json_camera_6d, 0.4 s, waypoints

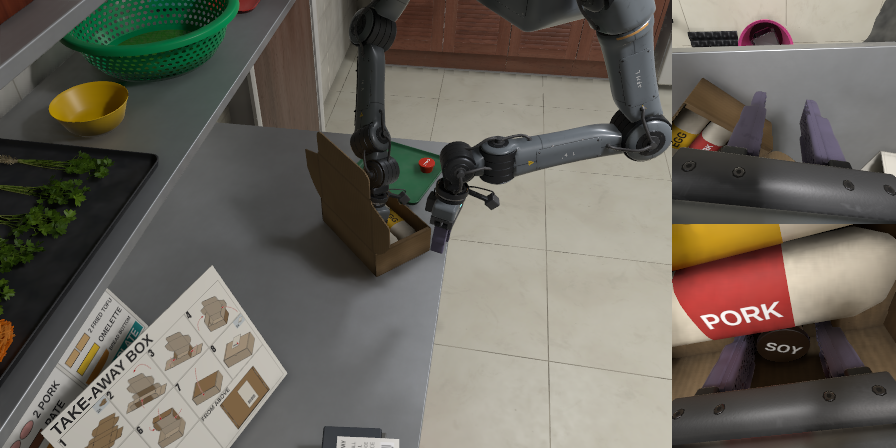R 65 45 1639, -21 83 52, 53 55 -65, 60. L 234 38 1422, -7 79 62, -40 54 -74, 36. Base. Camera 1155, -5 -74 -67
{"right": {"position": [0.065, 0.045, 1.639], "rotation": [0.823, -0.138, 0.550, 0.526, 0.548, -0.650], "gripper": 0.060}, "left": {"position": [0.234, 0.038, 1.422], "rotation": [0.912, 0.301, -0.279, -0.405, 0.541, -0.737], "gripper": 0.036}, "base": [0.000, 0.000, 0.000]}

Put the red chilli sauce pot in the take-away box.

{"right": {"position": [0.077, -0.020, 1.602], "rotation": [0.832, -0.128, 0.540, 0.511, 0.554, -0.657], "gripper": 0.060}, "left": {"position": [0.235, 0.038, 1.422], "rotation": [0.912, 0.301, -0.279, -0.405, 0.541, -0.737], "gripper": 0.036}, "base": [0.000, 0.000, 0.000]}
